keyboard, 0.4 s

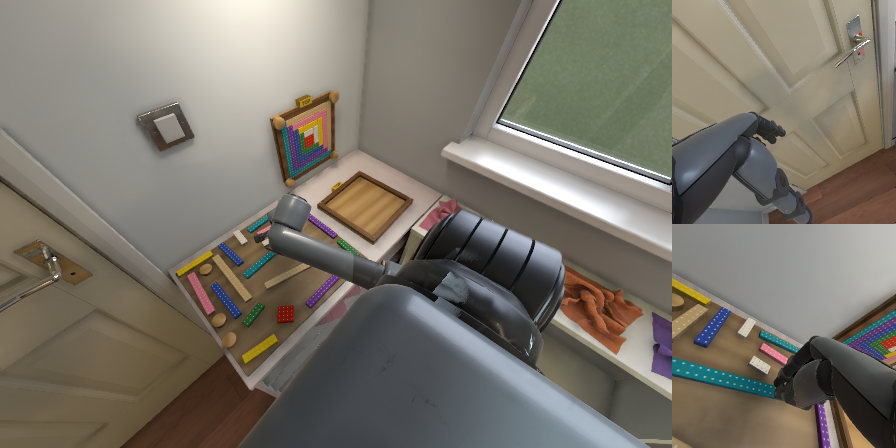R -164 616 455, 1 100 -1, -51 1 86, 0, tips 17 42 124, 24 53 125, 6 51 124, -13 41 62. L -643 403 -155, 0 100 0, 77 0 -64, 96, tips 17 13 122, 29 -106 123, 6 -107 125, -18 -107 121. Base. Head -50 51. Camera 693, 0 78 63, 100 0 0

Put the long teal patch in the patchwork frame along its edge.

R> a26 s22 q10 z10 thumb -1 -16 1 index 1 16 2 middle 0 16 2 ring 0 0 4
